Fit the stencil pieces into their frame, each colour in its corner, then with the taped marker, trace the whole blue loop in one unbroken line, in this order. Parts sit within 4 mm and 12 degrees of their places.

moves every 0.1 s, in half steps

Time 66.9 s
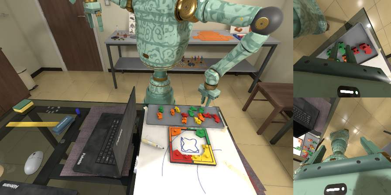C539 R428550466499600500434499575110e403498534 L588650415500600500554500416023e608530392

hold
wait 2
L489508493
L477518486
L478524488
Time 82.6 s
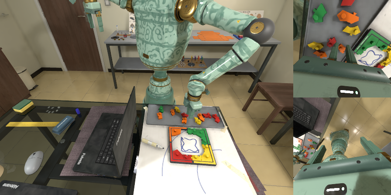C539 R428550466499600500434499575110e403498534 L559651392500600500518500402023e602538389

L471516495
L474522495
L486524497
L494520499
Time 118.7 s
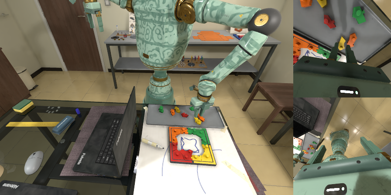C539 R428550466499600500434499575110e403498534 L571650391500600500597500526024e604531389

L502504503500498500500
hold
L500500500500500500500
hold
hold
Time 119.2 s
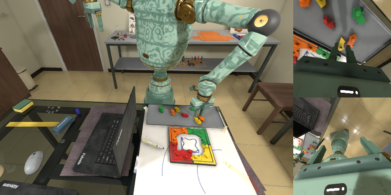C539 R428550466499600500434499575110e403498534 L571651391500600500596500527024e604531389

L502506485
L506516472
L506524475
L503524486
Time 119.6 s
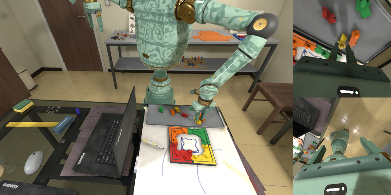C539 R428550466499600500434499575110e403498535 L572655387500600500596500526024e605534390

L503518493
L502512499500500500483
L500506500
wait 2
L500500500
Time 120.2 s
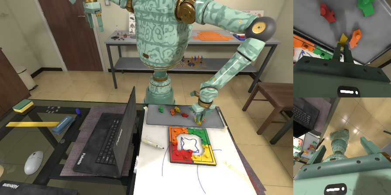C539 R428550466499600500434499575110e403498534 L572656387500600500596500526011e605537391

L500484500
L500464496500498500500
L494442475500482500500
L487434452500460500500
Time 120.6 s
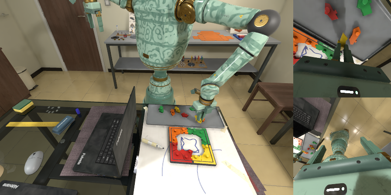C539 R428550466499600500434499575110e403498534 L572649384500600500595500532011e604530389

L480454425500438500500
L474482405501420502500
L476498400501414502500
L475498403500412500500
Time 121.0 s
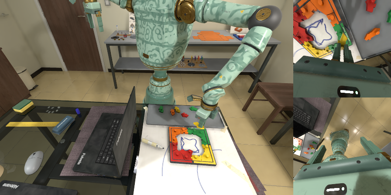C539 R428550466499600500434499575110e403498534 L567644366500600501565500576011e603530388

L474498405498414501500
L476502404498414501500
L478522408499424498500e467596504
L479540421499436498500e451598500
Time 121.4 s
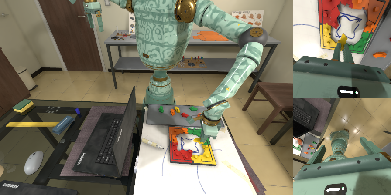C539 R428550466499600500434500575110e403498535 L562646345500600501508499600011e600548390

L486544455497464499500
L497540483497486499500
L501526497
L501512502
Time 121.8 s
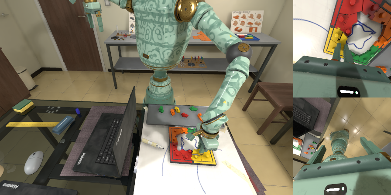C539 R428550466499600500434499575110e403498535 L560654339500600500491500600011e593560390

hold
hold
L502500499
hold
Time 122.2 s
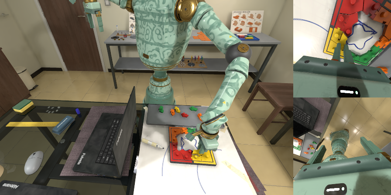C539 R428550466499600500434499575110e403498534 L561654339500600500492500600011e593560390

hold
hold
L498502501
L499504498500502500500
L499506498
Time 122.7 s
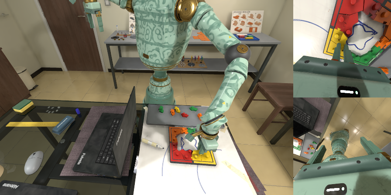C539 R428550466499600500434499575110e403498534 L560655339500600500492500600011e593561390

L500506500
L503506501
L503506501
hold
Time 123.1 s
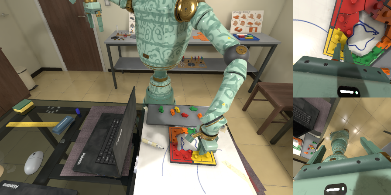C539 R428550466499600500434499575110e403498534 L561656339500600500492500600011e592562390

L498500501
hold
hold
L500504500
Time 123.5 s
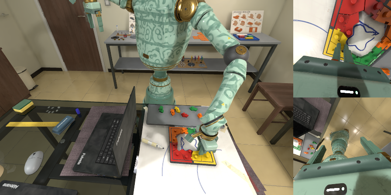C539 R428550466499600500434499575110e403498534 L560656339500600500492500600011e592562390

L500506500500502500500
L499506498
L500506500
L500506500
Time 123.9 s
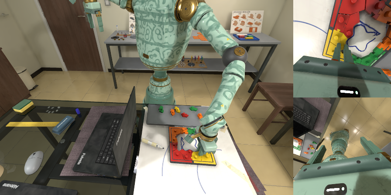C539 R428550466499600500434499575110e403498534 L560658339500600500493500600011e591563391

hold
L500506500
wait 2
L500506500500500500510
L500506500500500500508
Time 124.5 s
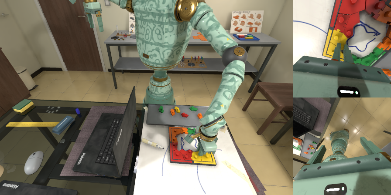C539 R428550467499600500434500575110e403498534 L560658339500600500493500600016e591563391

hold
hold
L500490500
L500472500
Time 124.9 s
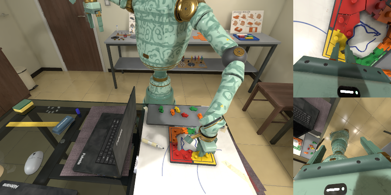C539 R428550466499600500434499575110e403498534 L560658339500600500493500600019e591563391

L497450514500502500505
L491436543500506500500
L482444577500510500500
L474470606500514500500
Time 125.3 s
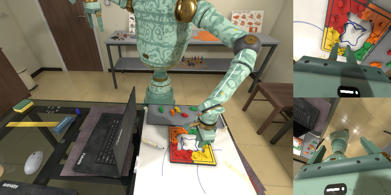C539 R428550466499600500434499575110e403498534 L558646347500600499497501600024e599550390

L470492619503516501500
L469500625503518501500
L471502624503518501500
L469502625503518501500
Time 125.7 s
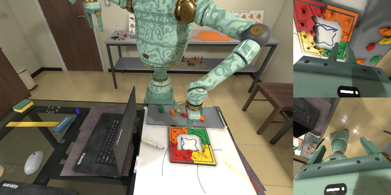C539 R428550466499600500434499575110e403498534 L551645373500600499510501600024e603543390

L471500624502518499500
L471500624502516499500
L470504619500514500500
L471508617500514500500
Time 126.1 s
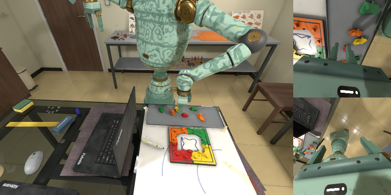C539 R428550466499600500434499575110e403498534 L545646399500600499522500598024e603549393

L477514592500510500500
L488522552
L495522522
L498516508
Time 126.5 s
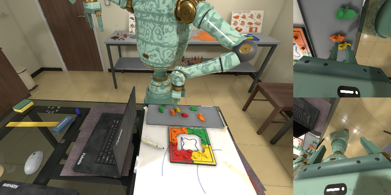C539 R428550466499600500434499575110e403498534 L541649412500600499526501597024e603560397

hold
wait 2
L500500500
hold
hold
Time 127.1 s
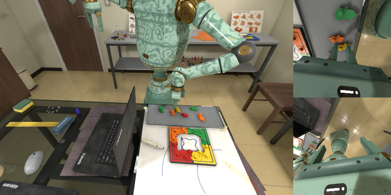C539 R428550466499600500434499575110e403498534 L541650412500600499526500597024e603561398

hold
L516508495
L528518492500502500500
L526522493
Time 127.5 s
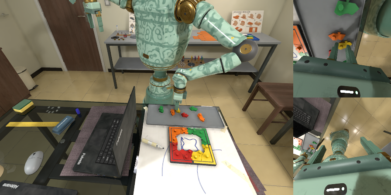C539 R428550466499600500434499575110e403498534 L545653411500600500527500596024e603559398

L516524495
L506518499
L503512501500500500483
L500506500
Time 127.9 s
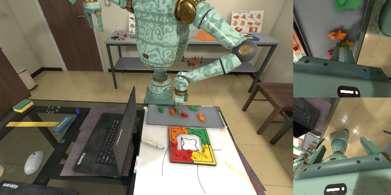C539 R428550466499600500434499575110e403498534 L546656410500600500527500596011e604560398

hold
hold
L500498500
L500484500
L502464499500496500500
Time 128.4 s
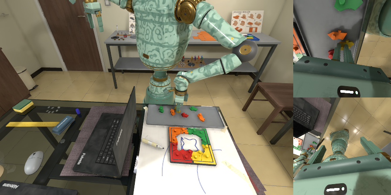C539 R428550466499600500434499575110e403498534 L546655410500600500527500596011e604559398

L506444482500476500500
L509436466501450502500
L514454447501430502500
L518482437502418499500
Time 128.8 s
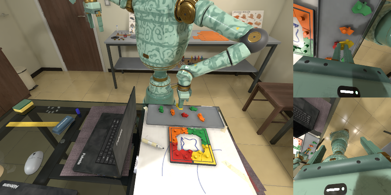C539 R428550466499600500434499575110e403498534 L548644404500600500494500600011e605546393

L518496435502414499500
L518498437498412501500
L518498442498412501500
L516498443498412501500
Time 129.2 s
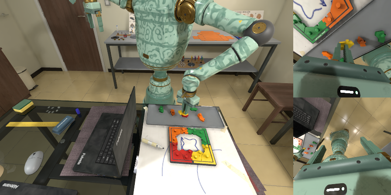C539 R428550466499600500434499575110e403498534 L552644390500600500435500576011e604539390

L515498444500414500500
L515498444500414500500
L514498447498412501500
L515500448498412501500
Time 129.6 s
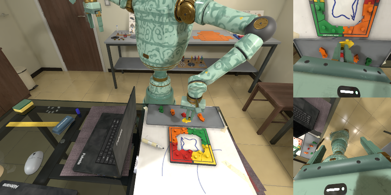C539 R428550466499600500434499575110e403498534 L555644378500600500402500520011e604536389

L515500448501414502500
L516498446501414502500
L516498443500412500500
L516498443497412499500
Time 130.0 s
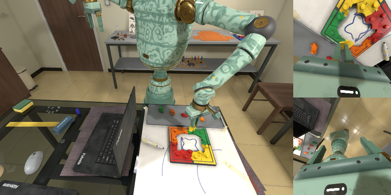C539 R428550466499600500434499575110e403498535 L558644367500600500410500457011e603537389

L517500440498414501500
L518502435500412500500
L518520437500416500500
L517540445500426500500
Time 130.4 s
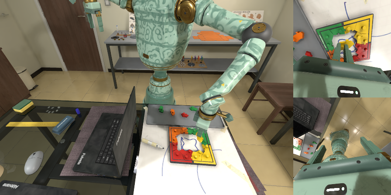C539 R428550466499600500434500575110e403498535 L562645353500600501454501411011e603543390

L511544465497456499500
L504538488497484499500
L500524500
L500510500
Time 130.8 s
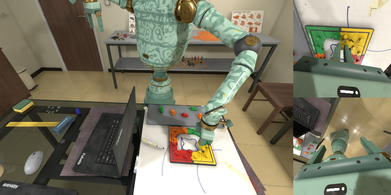C539 R428550466499600500434499575110e403498534 L564653349500600500473500404011e600553392

L500504500
hold
L501500502500500500500
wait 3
L500500500
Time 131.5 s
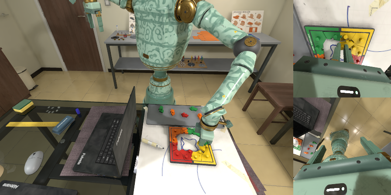C539 R428550466499600500434499575110e403498534 L564654349500600500473500404011e600554392

L499502498500502500500
L499504498
L500504500
L501504502
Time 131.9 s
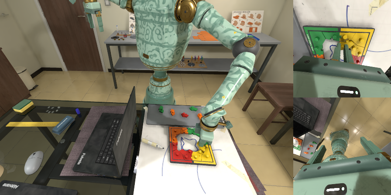C539 R428550466499600500434499575110e403498534 L564655348500600500472500404011e600555392

L501506502
hold
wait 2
L500498500
hold
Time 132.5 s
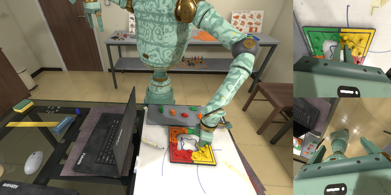C539 R428550466499600500434499575110e403498534 L564656348500600500472500404011e599556392

L500498500
L500498500
hold
L500498500
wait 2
L500502500500498500500
L500506500
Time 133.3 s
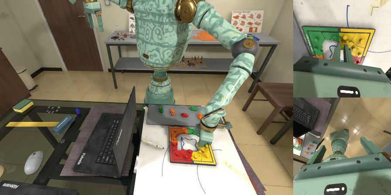C539 R428550466499600500434499575110e403498534 L564656348500600500473500404011e599556392

L500508500500498500500
L500506500
L500506500
hold
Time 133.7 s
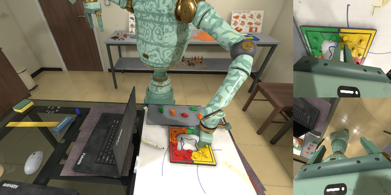C539 R428550466499600500434499575110e403498534 L564657348500600500474500404011e599557393

L501502502
hold
hold
L500500500
L500500500500500500510
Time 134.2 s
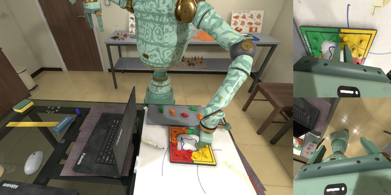C539 R428550466499600500434499575110e403498534 L564658348500600500474500404015e599558393

L500500500500500500508
L500496500
L501480502
L501460506500502500505
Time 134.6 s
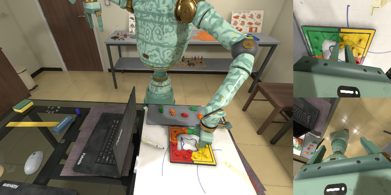C539 R428550466499600500434499575110e403498534 L564655348500600500473500404019e599556392

L502444529500522500500
L506438560500546500500
L508458594500566500500
L510484616502580499500
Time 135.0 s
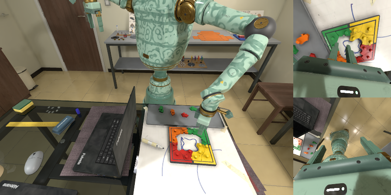C539 R428550466499600500434499575110e403498534 L565645363500600499440499420024e604537389

L511498625502588499500
L512500622502590499500
L512500622502590499500
L512502622502588499500
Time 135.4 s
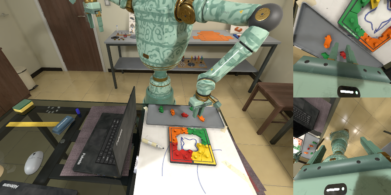C539 R428550466499600500434499575110e403498534 L567645389500600499403500474024e602527388

L513506619502576499500
L510510611503562501500
L506518574501538502500
L504524537500516500500
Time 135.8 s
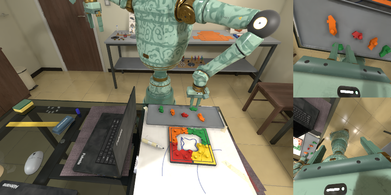C539 R428550466499600500434499575110e403498534 L569648408499600500401500512024e605532390

L503520512
L500510504
hold
hold
hold
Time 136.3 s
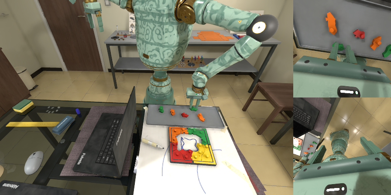C539 R428550466499600500434499575110e403498534 L569650409500600500401500513024e606536391

hold
hold
L503510517
L506520532
L505526527
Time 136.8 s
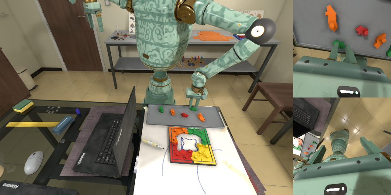C539 R428550466499600500434499575110e403498534 L569653413500600500401500512024e607539393

L502524515
L501518506
L501512502500502500483
hold
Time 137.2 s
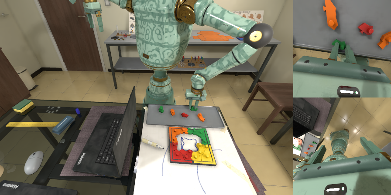C539 R428550466499600500434499575110e403498534 L570657414500600500401500513011e608543395

L500502500
hold
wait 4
L500486500
L499468498
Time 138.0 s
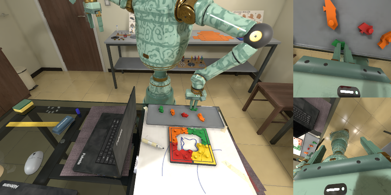C539 R428550466499600500434499575110e403498534 L570656415500600500401500513011e608543395

L499448479500512500500
L497434453500530500500
L494448422502552499500
L490476396502572499500e484450482
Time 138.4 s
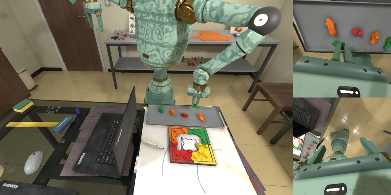C539 R428550466499600500434499575110e403498534 L569644405500600500406500534011e603528388

L489494382500584500500
L490498384498586501500
L491498390500584500500
L492498392499582498500
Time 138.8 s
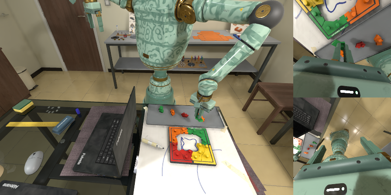C539 R428550466499600500434499575110e403498534 L567644381500600500442500582011e601525387

L490508393497578499500
L491528402498570501500
L495542428500552500500
L498544466
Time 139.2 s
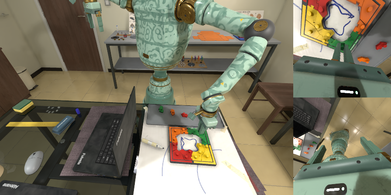C539 R428550466499600500434499575110e403498535 L565649360499600501488499599011e605542392

L497534492
L499520503497502499500
L499510503
hold
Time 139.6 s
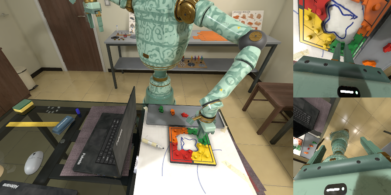C539 R428550466499600500434499575110e403498535 L565654359500600500491500600011e605549394

hold
hold
hold
hold
L500502500
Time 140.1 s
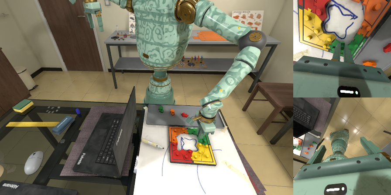C539 R428550466499600500434499575110e403498534 L565654359500600500491500600011e605549394

L500504500500502500500
L500504500
L501504502
L501506502
